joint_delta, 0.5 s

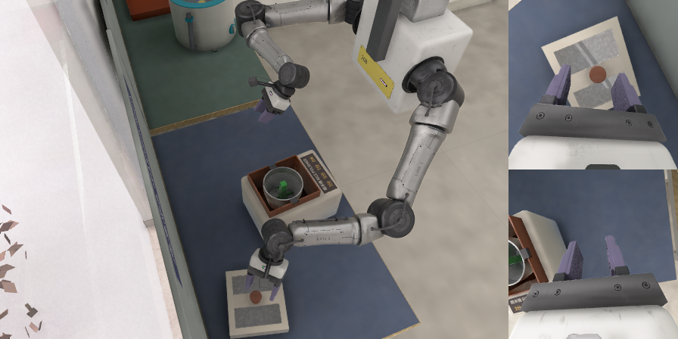R joints 85 22 -90 121 -129 100 102, 478 -28 251, 58 -6 -81, -10 -99 1, 38. L joints 48 38 -35 70 22 -80 -123, 676 475 122, 41 40 -82, 70 -71 0, 64. Torso joints 320. Base. Camera 802 813 1206, -19 -55 -82, -94 35 -2

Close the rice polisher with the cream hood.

R500500500500500499499500 L530474488439481525498500 B500500500
